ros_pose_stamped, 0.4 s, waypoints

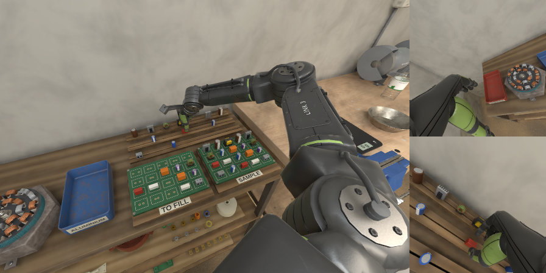R 596 -390 35, 0 0 -100, 95 -31 0, 14, tips 15 26 124, 15 68 125, 6 43 74, -10 40 66, -22 40 59. L 462 371 330, 0 0 -100, -100 0 0, 96, tips 15 12 123, 21 -106 124, 4 -106 125, -13 -107 122, -28 -104 102. Base. Head -42 43. Camera 85 -55 546, 54 -48 -69, -66 -75 0
right_pose: {position: {x: 0.5964, y: -0.3897, z: 0.0354}, orientation: {x: 0.808, y: 0.589, z: -0.001, w: 0.001}}
right_gripper: {position: 0.0142}
right_thumb: {thumb_x: 0.0151, thumb_y: 0.0263, thumb_z: 0.1242}
right_index: {index_x: 0.0153, index_y: 0.0677, index_z: 0.1252}
right_middle: {middle_x: 0.0065, middle_y: 0.0434, middle_z: 0.0741}
right_ring: {ring_x: -0.0097, ring_y: 0.0399, ring_z: 0.0661}
right_little: {little_x: -0.0217, little_y: 0.0396, little_z: 0.0593}
left_pose: {position: {x: 0.4617, y: 0.3708, z: 0.3295}, orientation: {x: 0.707, y: -0.707, z: 0.000, w: 0.001}}
left_gripper: {position: 0.0960}
left_thumb: {thumb_x: 0.0150, thumb_y: 0.0120, thumb_z: 0.1231}
left_index: {index_x: 0.0211, index_y: -0.1057, index_z: 0.1242}
left_middle: {middle_x: 0.0040, middle_y: -0.1062, middle_z: 0.1253}
left_ring: {ring_x: -0.0126, ring_y: -0.1069, ring_z: 0.1215}
left_little: {little_x: -0.0281, little_y: -0.1044, little_z: 0.1022}
base: {forward: 0.0000, left: 0.0000, turn_left: 0.000}
head: {pan: -0.725, tilt: 0.756}

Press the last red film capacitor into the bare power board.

right_pose: {position: {x: 0.5961, y: -0.3906, z: 0.0270}, orientation: {x: 0.812, y: 0.584, z: -0.001, w: 0.000}}
right_gripper: {position: 0.0089}
right_thumb: {thumb_x: 0.0151, thumb_y: 0.0303, thumb_z: 0.1242}
right_index: {index_x: 0.0153, index_y: 0.0637, index_z: 0.1252}
right_middle: {middle_x: 0.0064, middle_y: 0.0436, middle_z: 0.0742}
right_ring: {ring_x: -0.0097, ring_y: 0.0399, ring_z: 0.0662}
right_little: {little_x: -0.0216, little_y: 0.0396, little_z: 0.0594}
left_pose: {position: {x: 0.4615, y: 0.3709, z: 0.3296}, orientation: {x: 0.707, y: -0.707, z: 0.001, w: 0.001}}
base: {forward: 0.0001, left: 0.0000, turn_left: 0.000}
